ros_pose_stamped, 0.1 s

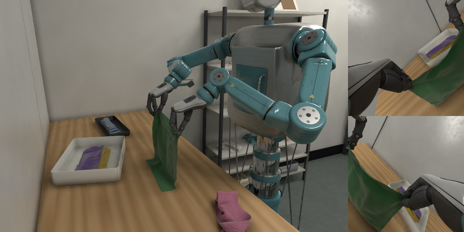R 498 -121 221, 20 7 -98, 97 13 21, 0, tips 14 42 124, 22 48 125, 4 48 125. L 499 111 221, 19 -8 -98, -97 14 -20, 0, tips 16 -42 125, 23 -52 126, 4 -46 124. Base. Camera 839 903 532, -37 -89 -29, -92 39 -2
right_pose: {position: {x: 0.4979, y: -0.1207, z: 0.2212}, orientation: {x: 0.652, y: 0.751, z: 0.094, w: 0.052}}
right_gripper: {position: 0.0000}
right_thumb: {thumb_x: 0.0136, thumb_y: 0.0418, thumb_z: 0.1245}
right_index: {index_x: 0.0217, index_y: 0.0481, index_z: 0.1250}
right_middle: {middle_x: 0.0042, middle_y: 0.0482, middle_z: 0.1248}
left_pose: {position: {x: 0.4987, y: 0.1112, z: 0.2206}, orientation: {x: -0.647, y: 0.755, z: -0.094, w: 0.046}}
left_gripper: {position: 0.0000}
left_thumb: {thumb_x: 0.0156, thumb_y: -0.0416, thumb_z: 0.1253}
left_index: {index_x: 0.0226, index_y: -0.0516, index_z: 0.1261}
left_middle: {middle_x: 0.0043, middle_y: -0.0461, middle_z: 0.1240}
base: {forward: 0.0000, left: 0.0000, turn_left: 0.000}

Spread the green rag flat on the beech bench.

right_pose: {position: {x: 0.5232, y: -0.1206, z: 0.2478}, orientation: {x: 0.653, y: 0.749, z: 0.096, w: 0.052}}
right_thumb: {thumb_x: 0.0184, thumb_y: 0.0692, thumb_z: 0.1125}
right_index: {index_x: 0.0186, index_y: 0.0304, index_z: 0.1165}
right_middle: {middle_x: 0.0048, middle_y: 0.0407, middle_z: 0.1203}
left_pose: {position: {x: 0.5243, y: 0.1113, z: 0.2476}, orientation: {x: -0.647, y: 0.755, z: -0.097, w: 0.052}}
left_thumb: {thumb_x: 0.0184, thumb_y: -0.0709, thumb_z: 0.1112}
left_index: {index_x: 0.0189, index_y: -0.0311, index_z: 0.1159}
left_middle: {middle_x: 0.0049, middle_y: -0.0385, middle_z: 0.1199}
base: {forward: 0.0001, left: 0.0002, turn_left: 0.000}
